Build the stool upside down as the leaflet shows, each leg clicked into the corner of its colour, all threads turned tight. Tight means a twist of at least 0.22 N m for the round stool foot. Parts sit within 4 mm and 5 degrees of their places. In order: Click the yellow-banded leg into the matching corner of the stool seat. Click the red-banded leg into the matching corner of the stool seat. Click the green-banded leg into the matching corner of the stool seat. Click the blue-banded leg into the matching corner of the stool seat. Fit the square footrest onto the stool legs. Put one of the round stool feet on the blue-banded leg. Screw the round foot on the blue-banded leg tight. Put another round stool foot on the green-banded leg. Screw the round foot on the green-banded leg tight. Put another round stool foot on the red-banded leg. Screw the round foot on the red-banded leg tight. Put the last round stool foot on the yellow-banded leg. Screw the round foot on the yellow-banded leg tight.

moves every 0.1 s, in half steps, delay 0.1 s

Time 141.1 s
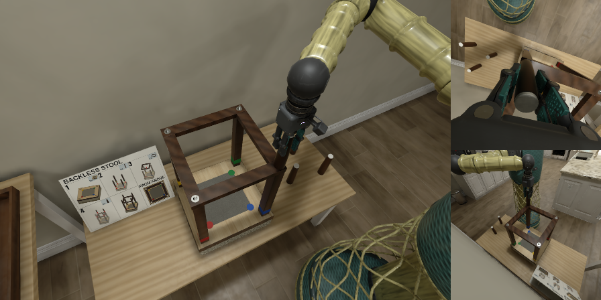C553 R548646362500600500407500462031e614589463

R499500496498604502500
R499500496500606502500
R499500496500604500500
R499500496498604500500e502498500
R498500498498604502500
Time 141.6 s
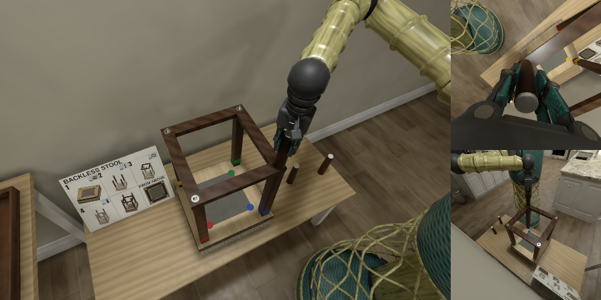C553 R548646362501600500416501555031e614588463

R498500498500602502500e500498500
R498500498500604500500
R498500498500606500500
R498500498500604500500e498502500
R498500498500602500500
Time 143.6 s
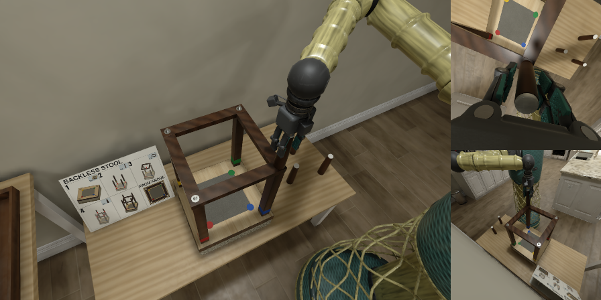C553 R548646362500600500580500561045e614586463

R502498498502400500500e496508500
R502498498502400500500
R500500498500398500500
R500500500500398500500
R500500500500400500500e500506500
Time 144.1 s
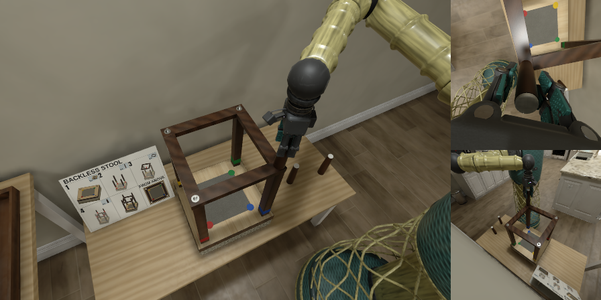C553 R548646362500600500497500600045e614587463

R500500498500400500500
R500500498500398500500
R500498498500398500500e498508500
R500498500502400500500
R500500500502400500500
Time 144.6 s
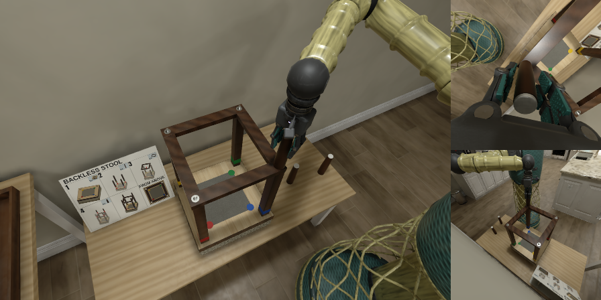C553 R548646362501600499417501556045e614588463

R500500498500400500500
R500500498500400500500e500510502
R500500500500400500500
R500500500500398500500
R500500498500398500500
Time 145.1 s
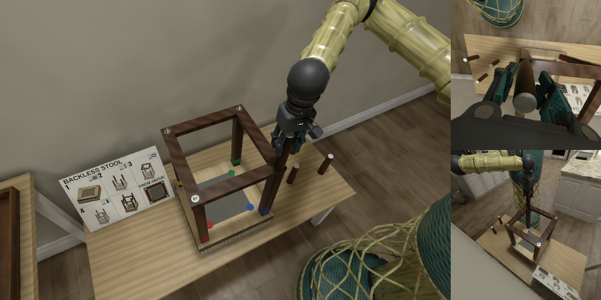C553 R548646362500600500406500466045e613590463

R500500498500398500500e498510500
R500498498500400500500
R500500498500400500500
R500498498502400502500
R500498498502400502500e498508500
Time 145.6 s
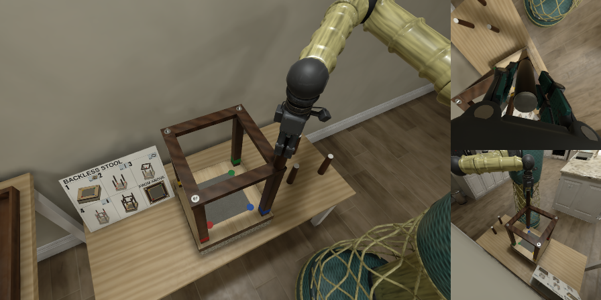C553 R548646362501600499464500407045e613591463

R500498498500400500500
R500502500500398500500
R500502500500400500500
R502500498502426500500
R500498498502466500500
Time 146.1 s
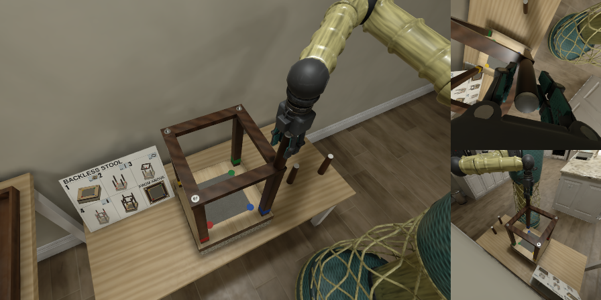C553 R548646362500600499555499417045e613592463

R500498498500492500500
hold
hold
hold
R500500498500524500482e500506500
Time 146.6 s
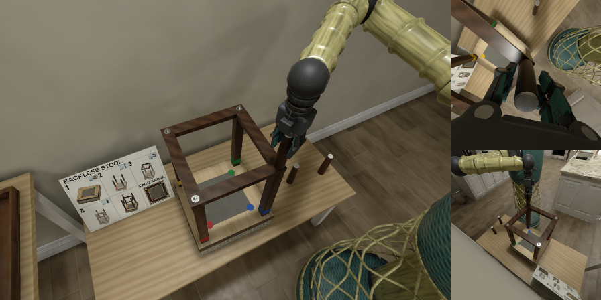C553 R548646362500600499574499433045e613591463

R500500498500550500500
R500500500500574500500
R500498500500590500500e500496500
R500498498500600500500
R500498498500602500500
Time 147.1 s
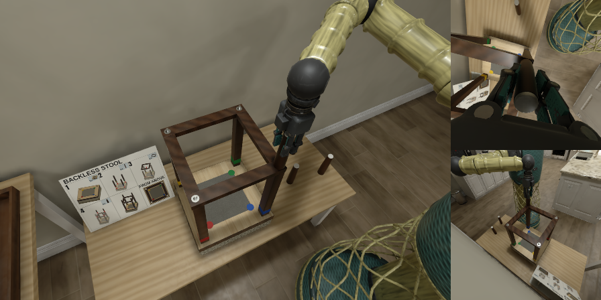C553 R548646362500600500531500405031e613592463

R500498498498602500500e502498500
R500498498498600500500
R500500498498602500500
R500498496498602500500e500500500
R500498496500602500500
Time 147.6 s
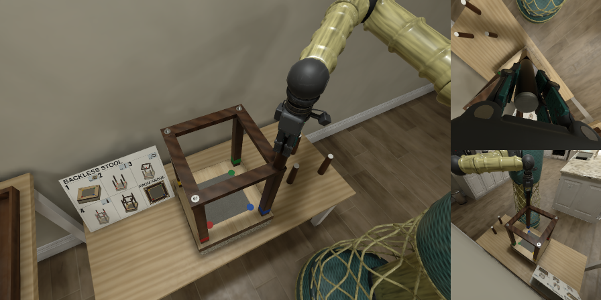C553 R548646362500600500441500420031e613590463

R500500496500600500500
R500500496498600500500
R499500496498602500500e502498500
R498500498500600500500
R498500498500602500500
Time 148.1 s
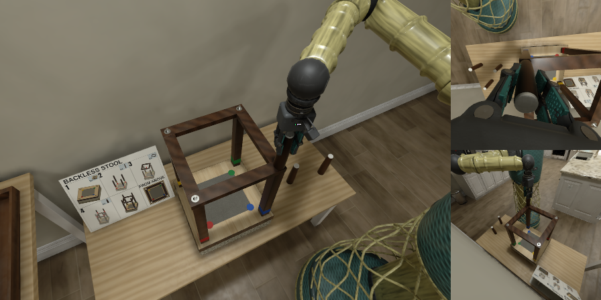C553 R548646362501600500400501501031e614589463

R499500496500602502500e500498500
R499500496500600502500
R498500498498602502500
R498500498498602500500e502500500
R498500498500600500500
